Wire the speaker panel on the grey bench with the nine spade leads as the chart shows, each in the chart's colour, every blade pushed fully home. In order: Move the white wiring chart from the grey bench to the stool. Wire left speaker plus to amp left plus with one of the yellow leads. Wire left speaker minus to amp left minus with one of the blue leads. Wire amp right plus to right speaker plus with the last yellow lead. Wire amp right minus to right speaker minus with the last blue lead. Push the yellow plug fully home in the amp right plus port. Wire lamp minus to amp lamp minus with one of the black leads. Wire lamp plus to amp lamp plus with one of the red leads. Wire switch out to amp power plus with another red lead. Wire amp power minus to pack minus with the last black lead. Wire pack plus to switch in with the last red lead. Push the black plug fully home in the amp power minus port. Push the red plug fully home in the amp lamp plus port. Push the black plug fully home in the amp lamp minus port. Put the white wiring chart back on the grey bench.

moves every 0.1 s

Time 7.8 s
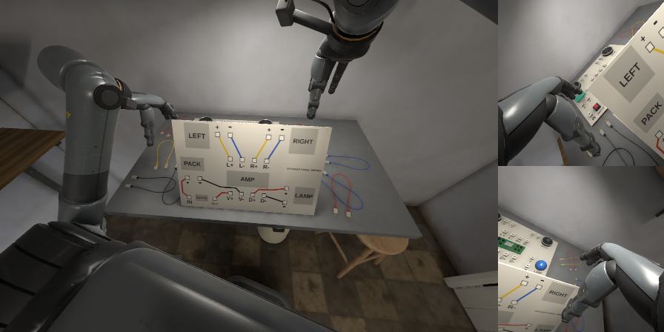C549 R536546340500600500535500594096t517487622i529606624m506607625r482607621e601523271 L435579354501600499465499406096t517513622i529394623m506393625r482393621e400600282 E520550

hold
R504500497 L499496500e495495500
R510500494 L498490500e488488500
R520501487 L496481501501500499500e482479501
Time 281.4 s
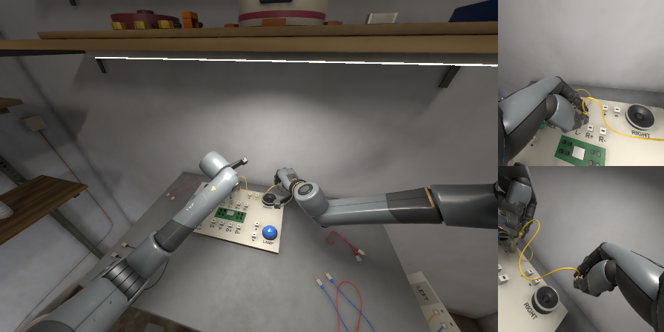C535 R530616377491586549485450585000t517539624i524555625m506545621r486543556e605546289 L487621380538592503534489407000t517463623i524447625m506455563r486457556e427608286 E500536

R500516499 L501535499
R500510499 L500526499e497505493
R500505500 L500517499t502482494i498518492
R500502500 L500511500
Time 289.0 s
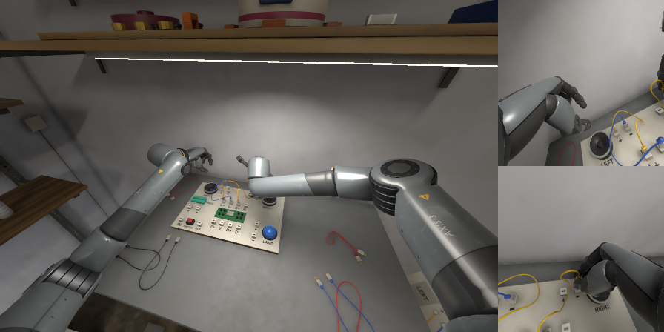C535 R508629393468593520571510569000t517539624i524555625m506544621r486543556e570556309 L455606398526593526478532408011t517473624i525435625m506456575r487460566e405598283 E500536

R482516500 L503529511515516504500
R490510500 L515532508512513504500
R496505500 L520528505509510503500
L517519503506506502500
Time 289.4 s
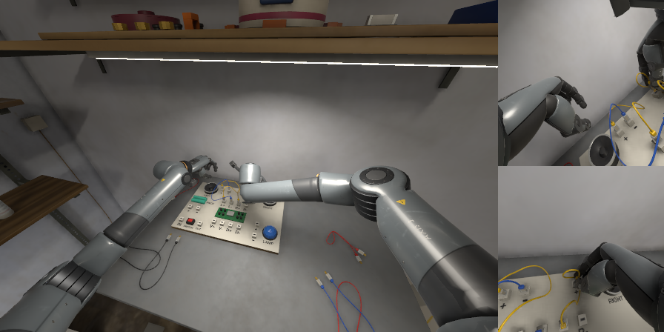C535 R501636393468592520573511568000t517539624i524555625m506544621r486543556e564560310 L458620403528588539455548425011t517473624i525435625m506456575r487460566e406600282 E500536

Rt505524490 L510510501503503501500
L503503499
hold
hold
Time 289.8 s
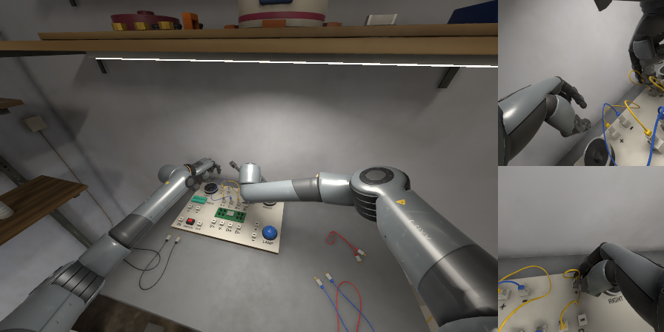C535 R501636393468592520572511568000t517539624i524555625m506544621r486543556e564560310 L461622403528587541452550428011t517473624i525435625m506456575r487460566e407600282 E500536

hold
R501501501500498499500
R502503502500495499500t504529486i499484493
R502504502500493499500
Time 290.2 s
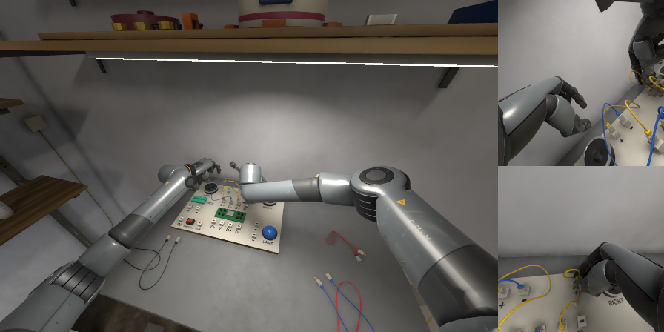C535 R501636393468593519570510571000t516539624i524555625m506544621r486543556e565560310 L461622403528587541452550427011t517473624i525435625m506456575r487460566e407600282 E500536

R503504502500493499500
R502503501
R501503500
R500502500
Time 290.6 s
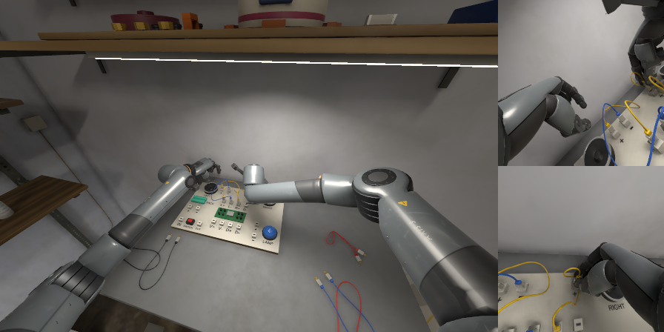C535 R502638394467593517566510575000t516541623i524556625m506545621r486543556e566561310 L461622403528587541452550427011t517473624i525435625m506456575r487460566e407600282 E500536

R500502500
hold
hold
hold
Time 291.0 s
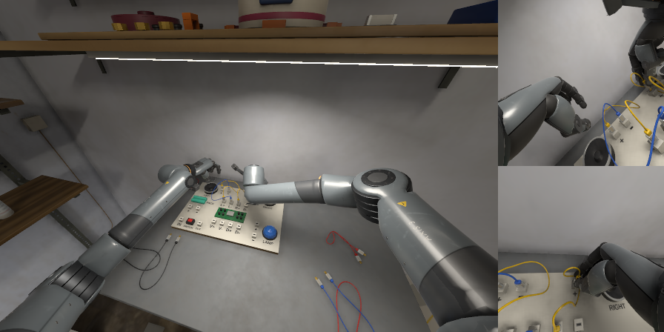C535 R502638394467593517566509575000t516541623i524556625m506545621r486543556e566561310 L461622403528587541452550427011t517473624i525435625m506456575r487460566e407600282 E500536

hold
hold
R499500500
R499499500
R499499499501499500500
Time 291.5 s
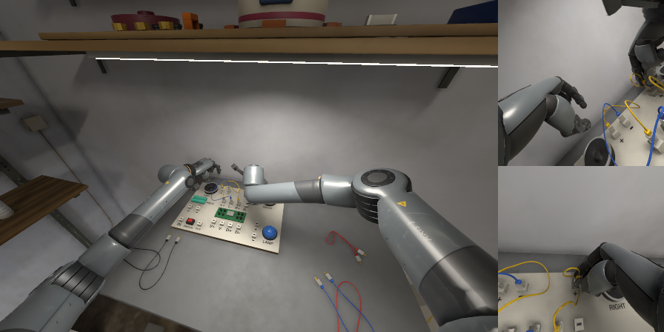C535 R502638394467593517566510575000t516541623i524557625m506545621r486543556e566561310 L461622403528587541452550427011t517473624i525435625m506456575r487460566e407600282 E500536

R499499499502499500500
R500501499502500500500
R500502500
R500502500
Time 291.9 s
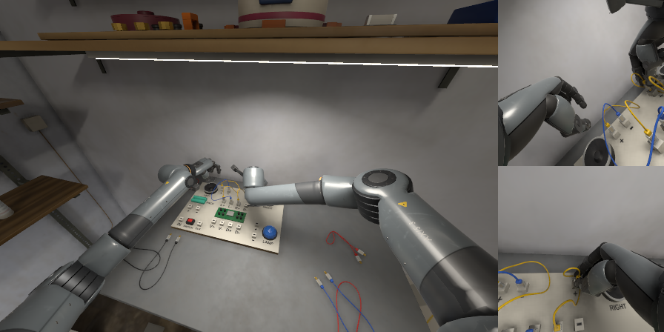C535 R502638394467593519565508575000t516541623i524557625m506545621r486543556e566561310 L461622403528587541452550427011t517473624i525435625m506456575r487460566e407600282 E500536

R500503500
hold
hold
hold
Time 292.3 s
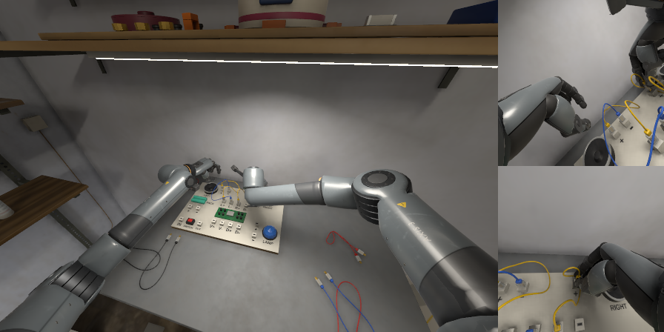C535 R502638394467593519565508575000t516541623i524557625m506545621r486543556e566561310 L461622403528587541452550427011t517473624i525435625m506456575r487460566e407600282 E500536

hold
hold
R500503500
R500505499
R500507499
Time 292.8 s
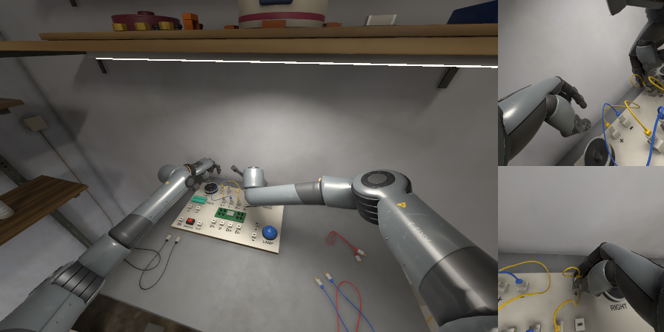C535 R502639394467593519565507575000t516541623i524557625m506545621r486543556e566562310 L461622403528587541452550427011t517473624i525435625m506456575r487460566e407600282 E500536

R500509499500500500500
R500510500e496502501
R501511500500500500500
R500511500
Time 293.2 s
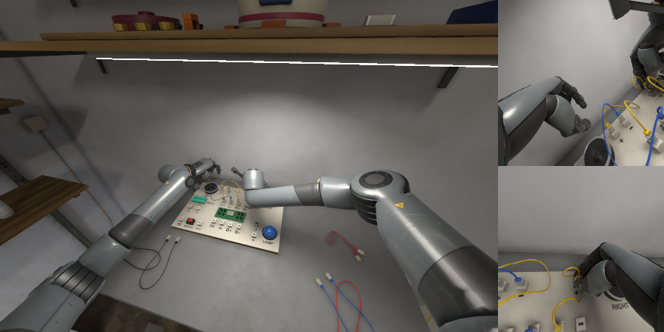C535 R502640394467592520565507575000t516541623i524557625m506545621r486543556e565562310 L461622403528587541452550428011t517473624i525435625m506456575r487460566e407600283 E500536

R501511499
R500513500
R500515500
R500502502500500500500
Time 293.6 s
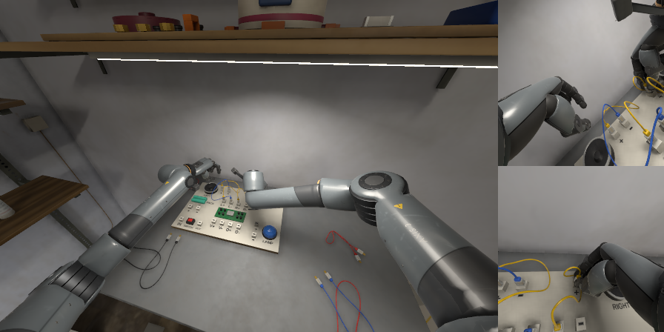C535 R502641395467592521565506575000t516541623i524557625m506545621r486543556e565563311 L461622404528587541452550428011t517473624i525435625m506456575r487460566e407601283 E500536

R500502501
R500503502
hold
hold
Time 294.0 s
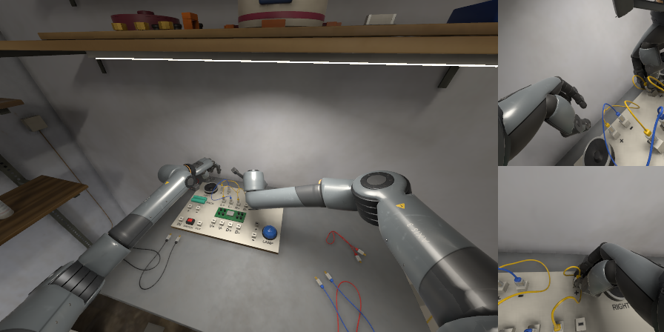C535 R502640394467592521565506575000t516541623i524557625m506545621r486543556e566562310 L461622403528587541452550428011t517473624i525435625m506456575r487460566e407600283 E500536

hold
R500501501
hold
hold
hold
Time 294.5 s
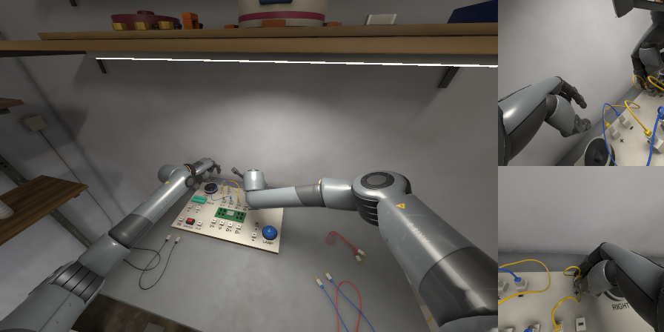C535 R502640394467592521565506575000t516541623i524557625m506545621r486543556e566562310 L461622403528587541452550427011t517473624i525435625m506456575r487460566e407600282 E500536

R500500500
hold
hold
hold
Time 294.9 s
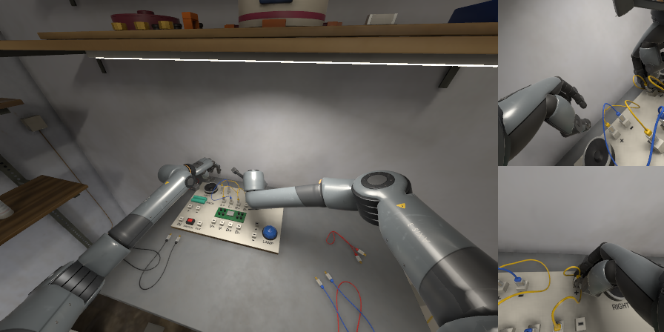C535 R502640394467592521565506575000t516541623i524557625m506545621r486543556e566562310 L461622403528587541452550427011t517473624i525435625m506456575r487460566e407600282 E500536

hold
R500501500t504523489i499483493m500495497r500500501 L500494498
Rt502510495i499493496m500505500r500498504 L499487496
R501499499499500499500t501493500i501505499m500516503r500498507 L499477492
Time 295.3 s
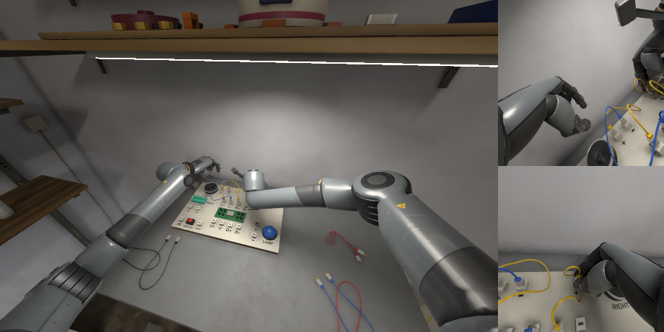C535 R502640394467592521565506575000t516541622i524558625m506548621r487542559e566562310 L460618402528587541452550427011t517473624i525435625m506456575r487460566e406600282 E500536

R502495498t501486501i501510500m500516503r500498509 L500470488499499501500
R504486496500500500500t501485502i501509500m500516503 L504465481496497501500
R507479493t500490501m500508501 L509466472493495502500
R511471491t500497500i500501499 L515472464490493504500
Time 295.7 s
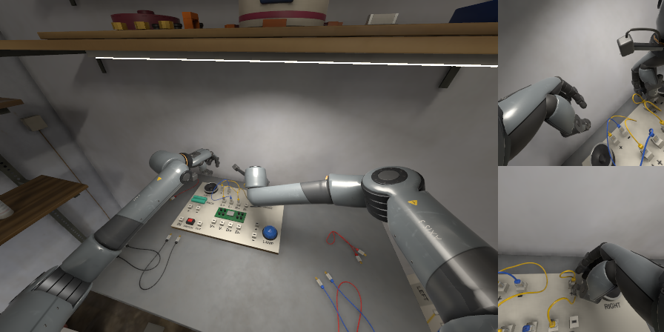C535 R504634391467592521565506575023t517527624i525567625m506566624r487540566e570559309 L463604392524590536455543422011t517473624i525435625m506456575r487460566e403599279 E500536

R513462489i500499500e522475496 L518479459488491505500
R512454488e522469494 L521484456486489506500e499500500
R509448489e520469492 L523486454485488506500e505497508
R508447490500498499500e518472491 L523486454485489506500
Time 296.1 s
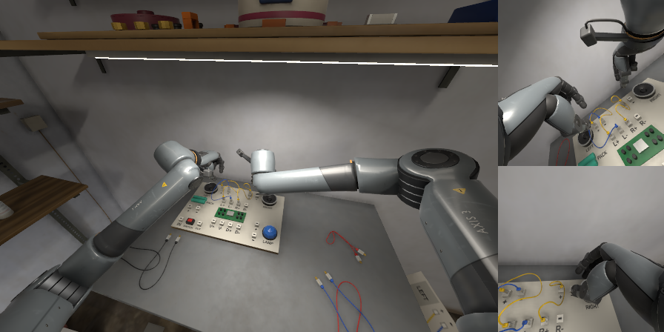C535 R508616387467592521565506575023t517527623i525566625m506566624r487540566e579547307 L470598375512597523465526410011t517473624i525435625m506456575r487460566e403599280 E500536

R509450490500496498500e518472489 L523487455485489506500
R516460488501492496500 L521489460486490505500
R524471484501487494500 L518490466488492505500
R535484479502481493500 L514493474491494504500
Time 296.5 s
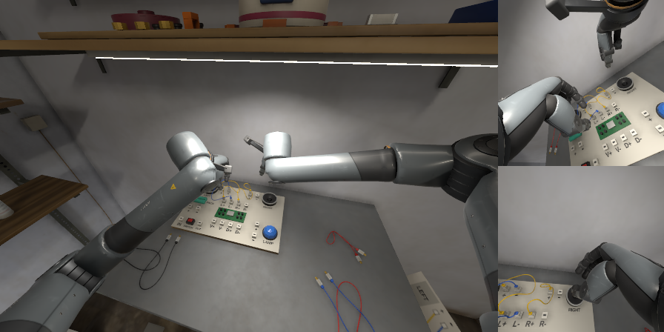C535 R516599382470594519556501583023t517527623i525566625m506566624r487540566e590537300 L477593357503600506478506403011t517473624i525435625m506456575r487460566e408597286 E500536

R543493476503477492500 L510495483493496503500
R547498474503476490500e545491457 L506497492
R546499473503476490500e540492454 L502499497
R540500476503478491500e534495455
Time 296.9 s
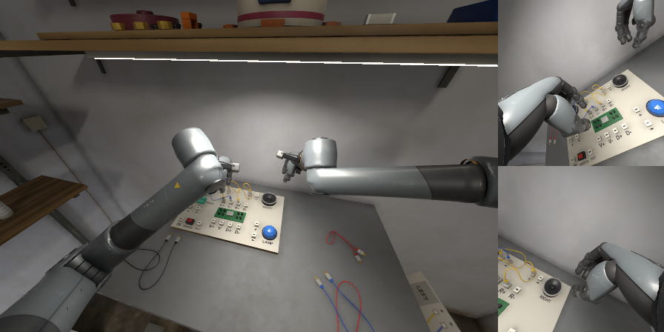C535 R537597369479597514520490598023t517527623i525566625m506566624r487540566e608534282 L479592352500600500482500402011t517473624i525435625m506456575r487460566e411596289 E500536

R535501479502481493500e525495460
R525500486501486495500
R516500492501491497500
R507500496500496498500 L500501501
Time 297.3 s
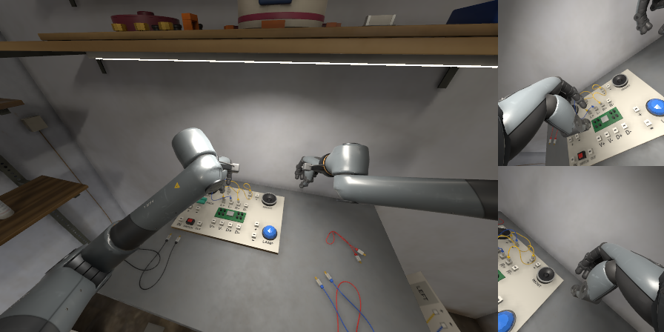C535 R547597364483598513500486599023t517527623i525566625m506566624r487540566e616533269 L479592352500600500481500402011t517473624i525435625m506456575r487460566e411596289 E500536

R502500499
hold
hold
hold
Lt500504501i500494502
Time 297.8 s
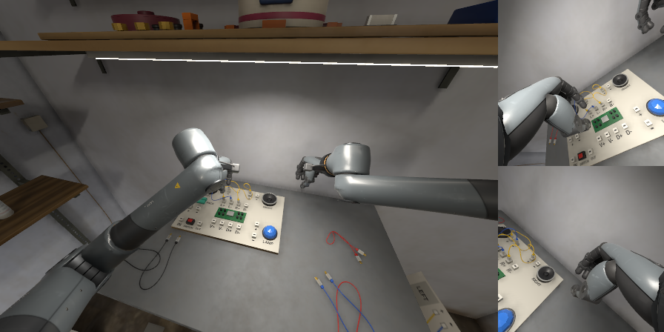C535 R547597363483598513500487599023t517527623i525566625m506566624r487540566e616533268 L480592352500600500482500402011t517473624i525435625m506456575r487460566e411596289 E500536

Lt500516502i502481503
Lt500530500i503469500
Lt500534497i503469497
Lt500525496i502479496
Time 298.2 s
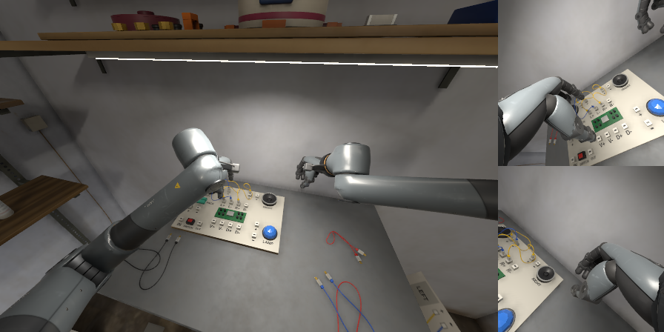C535 R547597363483598513501487599023t517527623i525566625m506566624r487540566e616533268 L480592352500600500481500402045t516494625i527409627m506456575r487460566e411596289 E500536

hold
hold
hold
hold
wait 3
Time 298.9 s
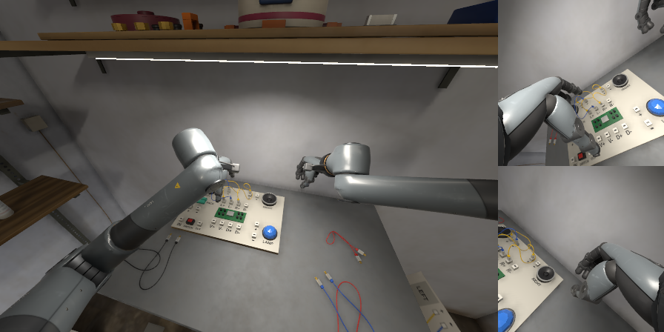C535 R547597363483598513501487599023t517527623i525566625m506566624r487540566e616533268 L480592352500600500481500402071t516513622i529395624m506456575r487460566e411596289 E500536

Re502505499
Re504512499
Re505517499
Re505519499
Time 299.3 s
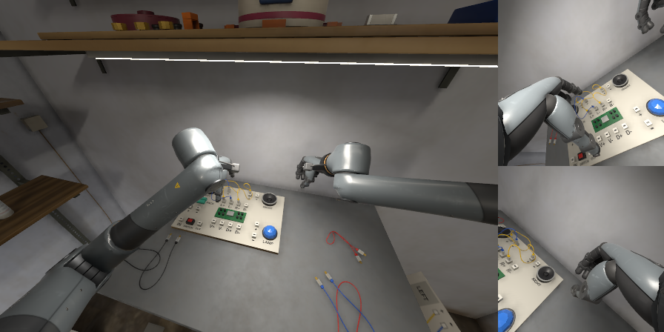C535 R547597363483598513501487599023t517527623i525566625m506566624r487540566e618537268 L480592352500600500481500402071t516513622i529395624m506456575r487460566e411596289 E500536

Re505521499
R499500500e504521500
Re503520500
Re504524499
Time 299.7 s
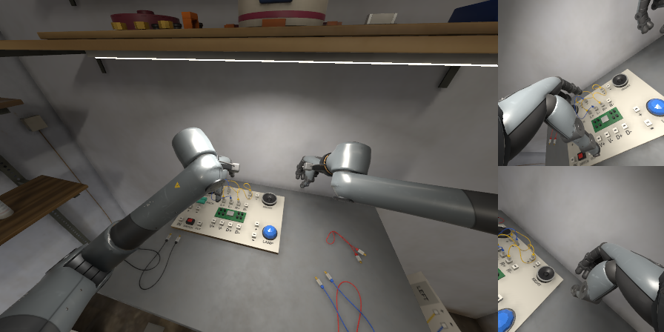C535 R547596363483598513501487599023t517527623i525566625m506566624r487540566e619545268 L480592352500600500481500402071t516513622i529395624m506456575r487460566e411596289 E500536

Re501526501
Re501527500 Le500499500
Re500530499
Re498535500
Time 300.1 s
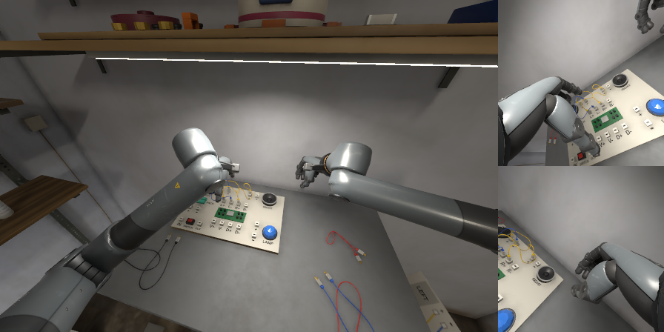C535 R547597363483598513501487599023t517527623i525566625m506566624r487540566e620558268 L480592352500600500482500402071t516513622i529395624m506456575r487460566e411596289 E500536

Re495538501
Re493539501
R499499500e489542502
Re486542502
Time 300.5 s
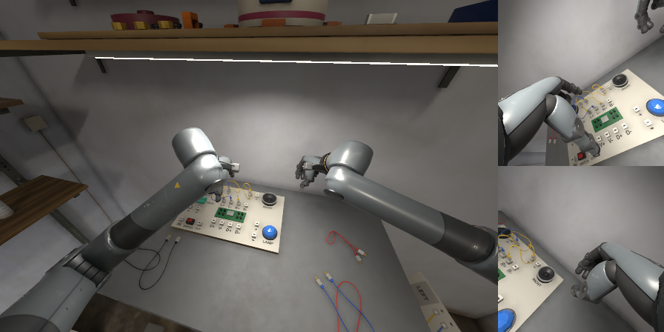C535 R547596363483598513501487599023t517527623i525566625m506566624r487540566e616574269 L479592352500600500481500402071t516513622i529395624m506456575r487460566e411596289 E500536

Re481544502
Re476545502
Re477538502
R500500500
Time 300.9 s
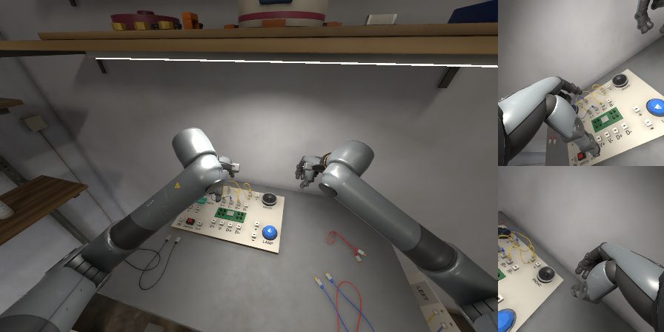C535 R547597363483598513501487599023t517527623i525566625m506566624r487540566e607592270 L480592352500600500481500402071t516513622i529395624m506456575r487460566e411596289 E500536

hold
hold
hold
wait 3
B500500499
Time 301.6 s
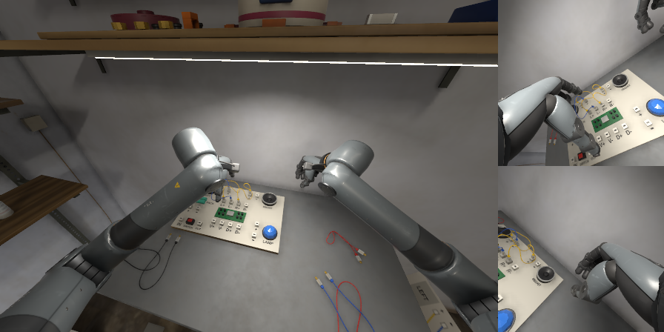C535 R547596363484598513501487599023t517527623i525566625m506566624r487540566e607593270 L480592352500600500481500402071t516513622i529395624m506456575r487460566e411596289 E500536

B498500492
B494500480
R501500499 L501499499 B491500466
B488501454
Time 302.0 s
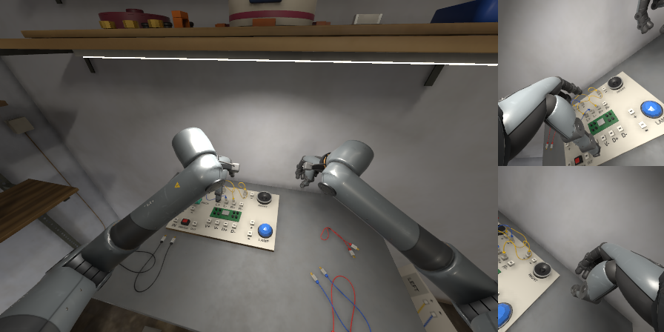C535 R547597363484598512501487599023t517527623i525566625m506566624r487540566e608593267 L480592352500600500481500402071t516513622i529395624m506456575r487460566e413596289 E500536

R503499498 B485501444
L502500499 B482501436
B480501431
R500499498 L500499499 B479501426
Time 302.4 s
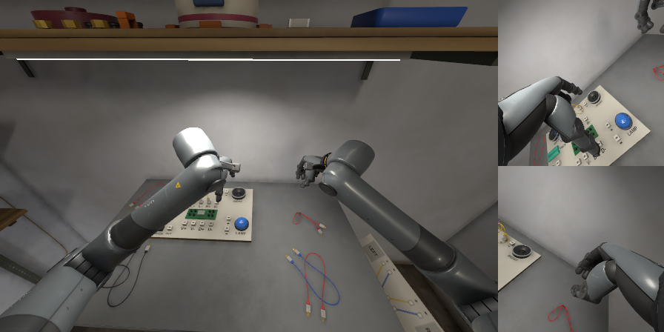C535 R547597363484598513501487599023t517527623i525566625m506566624r487540566e607593269 L480592352500600500481500402071t516513622i529395624m506456575r487460566e411596289 E500536

B479502423
B478502421
B479502424
B480501429
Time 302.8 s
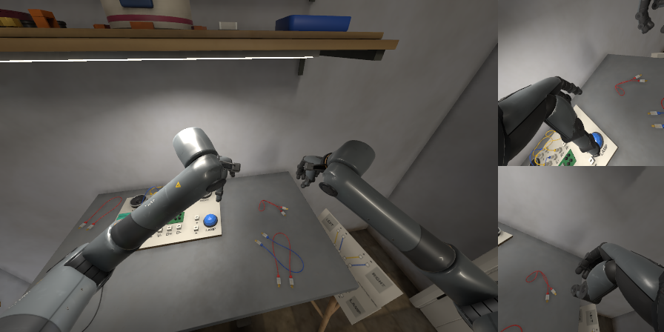C535 R547597363484598513501487599023t517527623i525566625m506566624r487540566e607593269 L480592352500600500481500402071t516513622i529395624m506456575r487460566e411596289 E500536

B482501435
B483501443
R498500501 B486501451
B489501463
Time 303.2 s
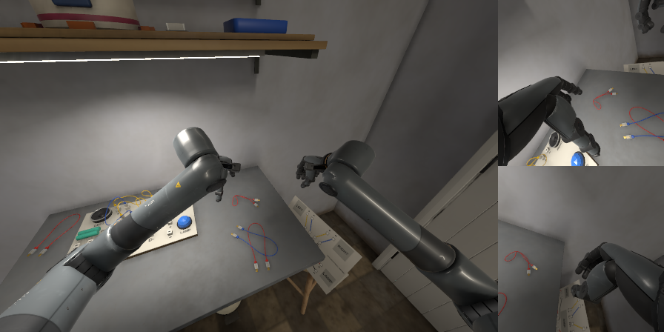C535 R547596363484598513501487599023t517527623i525566625m506566624r487540566e607593270 L480592352500600500482500402071t516513622i529395624m506456575r487460566e411596290 E500536

B493500475
L498501501 B497500488
R497501502 L496501501
hold
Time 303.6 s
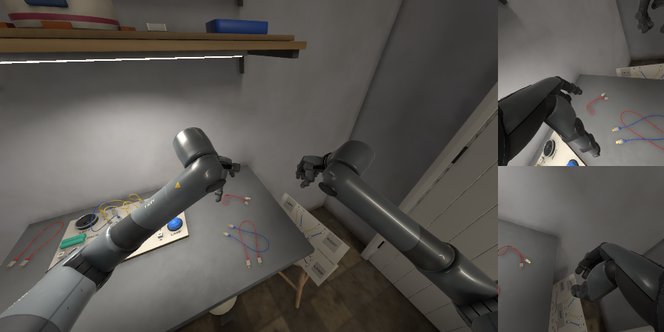C535 R547596363484598513501487599023t517527623i525566625m506566624r487540566e607593270 L479592352500600500482500402071t516513622i529395624m506456575r487460566e411596289 E500536

hold
hold
hold
hold
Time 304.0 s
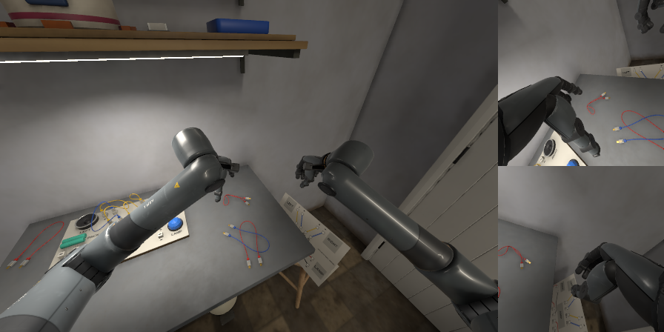C535 R547597363484598513501487599023t517527623i525566625m506566624r487540566e607593270 L479592352500600500481500402071t516513622i529395624m506456575r487460566e411596289 E500536

hold
hold
hold
hold
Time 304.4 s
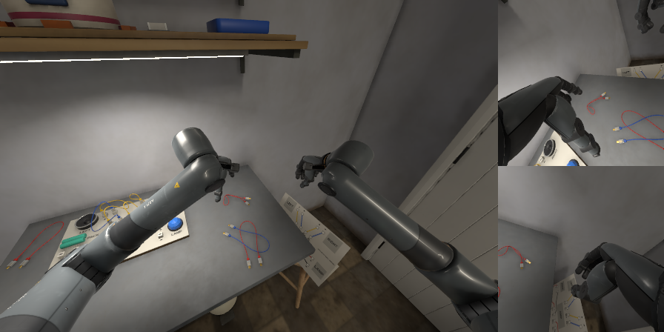C535 R547597363484598513501487599023t517527623i525566625m506566624r487540566e607593270 L479592352500600500481500402071t516513622i529395624m506456575r487460566e411596289 E500536

hold
hold
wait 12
L500507500t501490502i500504501
L499516500t500484501i499510501
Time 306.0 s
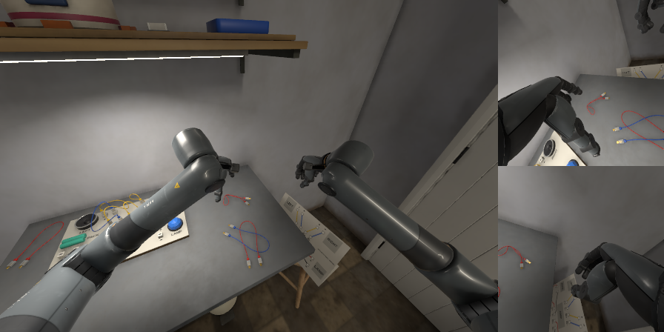C535 R547597363484598513501487599023t517527623i525566625m506566624r487540566e607593270 L479593352500600500481500402068t517511622i529396624m506456575r487460566e411596289 E500536

L498528501t500484497i499511501
L499539502t500488492i499512497
L499550502t500488486i499512492
L498556502t500488487i499512486
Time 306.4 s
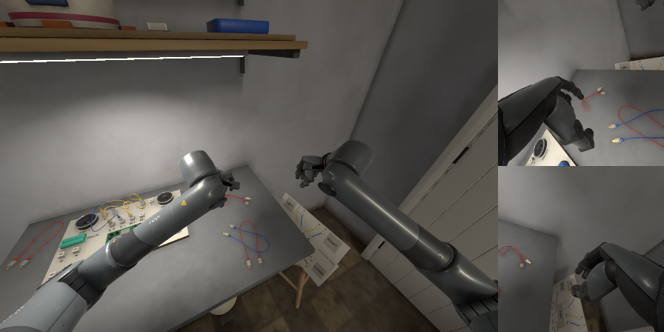C535 R547597363484598513501487599023t517527623i525566625m506566624r487540566e607593270 L479609353500600500482500402039t517490616i527413622m506456575r487460566e408602281 E500536

L498558502t500489492i499511487
L498556502t500490497i499510492
L498552502501501500500t500495499i499511497
L499546501t500497500i499505500e498508486
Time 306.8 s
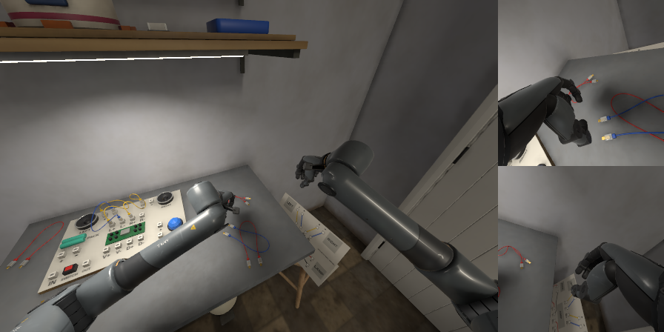C535 R547597363484598513501487599023t517527623i525566625m506566624r487540566e607593270 L478633354500600500481500402019t517478608i526428609m506456575r487460566e407608272 E500536

L500538500i499505500
L500528500i499503500
L500519499t500499500
L500511500t500497500
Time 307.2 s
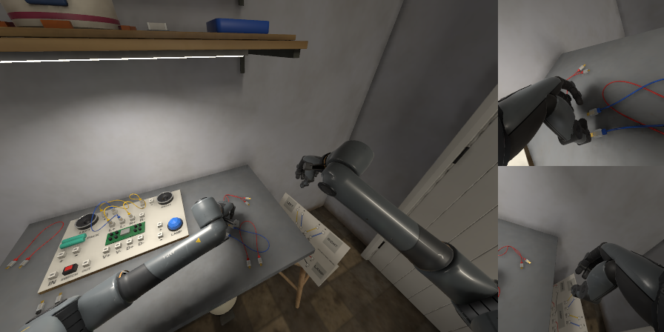C535 R547597363484598513501487599023t517527623i525566625m506566624r487540566e607593270 L478646354500600500481500402016t517477608i526433609m506456575r487460566e407611269 E500536

L500505500t500499499i500503499m500500499
Lt500499500i500501500m500500499
Lt500498499i500502499
Lt501494498i500505498m500500497r500500498
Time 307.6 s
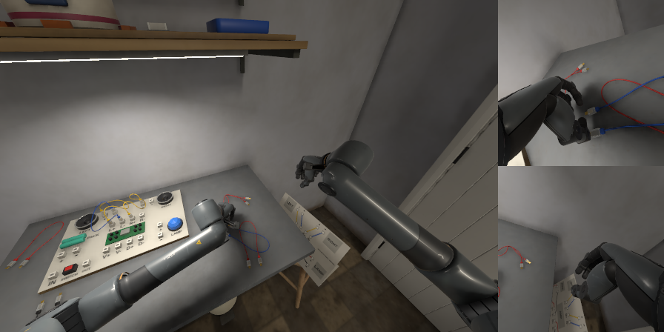C535 R547597363484598513501487599023t517527623i525566625m506566624r487540566e607593270 L478648354500600500481500402013t517474607i526435608m506456574r487460566e407611268 E500536

Lt500499500i500499500m500500501r500500501
Lt500501501i500497501r500500501
L500500500m500500502
L501502500
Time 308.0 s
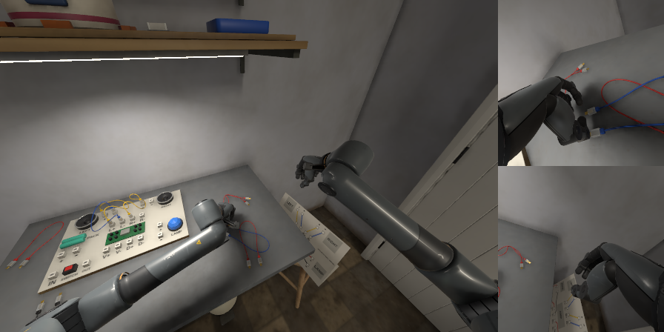C535 R547597363484598513501487599023t517527623i525566625m506566624r487540566e607593270 L478648354500600500481500402012t517473607i526434608m506456575r487460567e407611268 E500536

L503504500
L504504500
L504504500
L504504500
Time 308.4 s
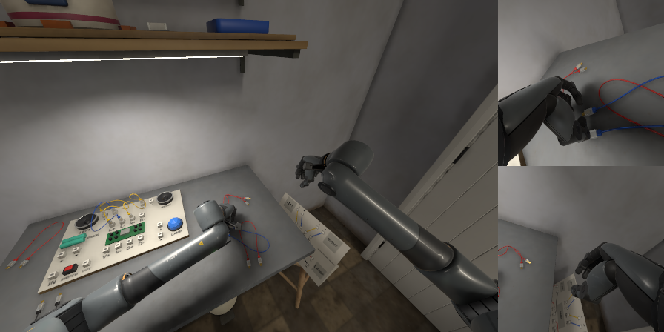C535 R547597363484598513501487599023t517527623i525566625m506566624r487540566e607593270 L479649354500600500481500402012t517473607i526434609m506456575r487459567e408612268 E500536

L503504500
L503504500500499500500
L503505500
L502505500
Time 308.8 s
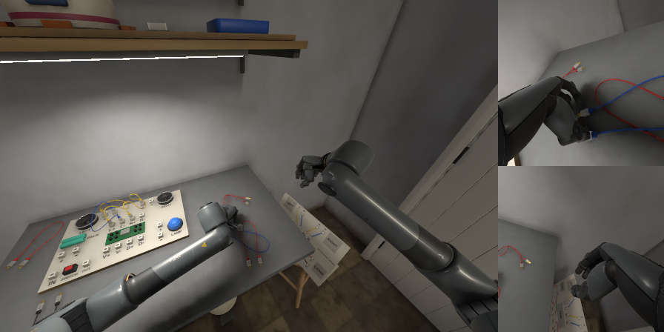C535 R547597363484598513501487599023t517527623i525566625m506566624r487540566e607593270 L481651354500600500482500402012t517473607i526434609m506456575r487459567e410612269 E500536

L501504500
L500500500
hold
hold
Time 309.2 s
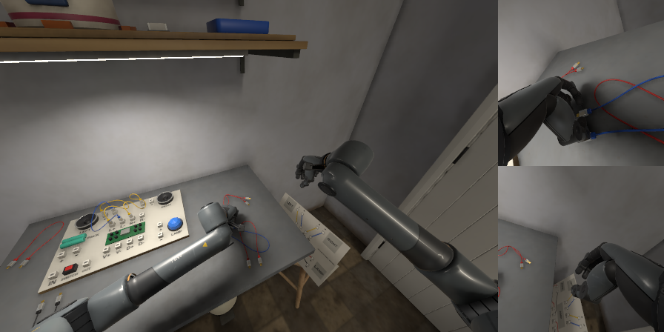C535 R547597363484598513501487599023t517527623i525566625m506566624r487540566e607593270 L481652355500600500482500402012t517473607i526434609m506456575r487459567e410612269 E500536

hold
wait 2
Lt500499500i500501500
L500500499t500495500i500504500
Li500505500
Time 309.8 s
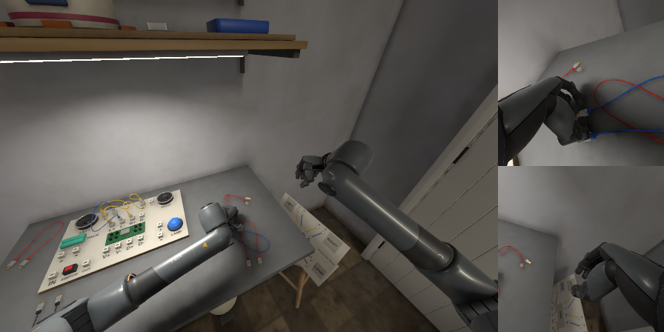C535 R547597363484598513501487599023t517527623i525566625m506566624r487540566e607593270 L481652354500600500482500402010t517472607i526435609m506456575r487459567e410612269 E500536

Li500505500
Li500505500
Lt500499500i500505500
Lt500499500i500505500
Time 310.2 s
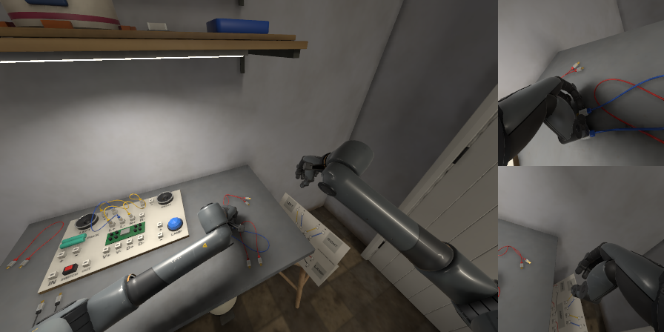C535 R547597363484598513501487599023t517527623i525566625m506566624r487540566e607593270 L481652354500600500482500402003t517469608i525441609m506456575r487459567e410613269 E500536

Lt500497500i500505500
Lt500496500i500505500
Lt500500499i500501500
L499501500t501498498i500502498m500500498r500500498
